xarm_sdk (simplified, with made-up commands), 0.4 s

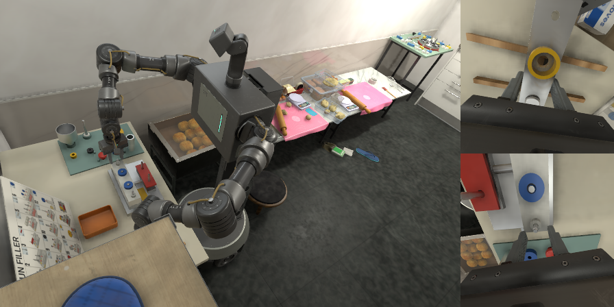R 512 -151 104, 0 0 -100, 99 15 0, 40. L 532 313 45, 0 0 -100, 97 24 0, 51. Base. Camera 684 779 1118, -48 -52 -71, -83 53 17
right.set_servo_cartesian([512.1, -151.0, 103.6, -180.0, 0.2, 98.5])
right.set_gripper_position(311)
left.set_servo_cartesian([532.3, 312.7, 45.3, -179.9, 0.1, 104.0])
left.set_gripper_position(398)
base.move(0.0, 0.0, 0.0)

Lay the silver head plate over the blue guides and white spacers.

right.set_servo_cartesian([517.6, -240.0, 94.2, -180.0, 0.2, 88.5])
right.set_gripper_position(346)
left.set_servo_cartesian([530.6, 283.5, 113.8, -180.0, 0.0, 103.2])
left.set_gripper_position(321)
base.move(0.2, 0.0, 0.0)
